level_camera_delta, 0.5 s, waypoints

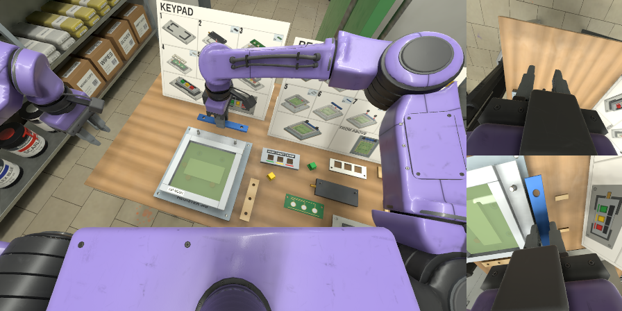R -36 482 359, 0 100 1, 30 -1 96, 21. L -376 435 276, 0 100 0, 30 0 95, 36. Base. Head 0 64. Camera 1447, 0 90 44, 100 0 0

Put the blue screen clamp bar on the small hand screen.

R478508462500500500479 L500500500 B500500500 E500500
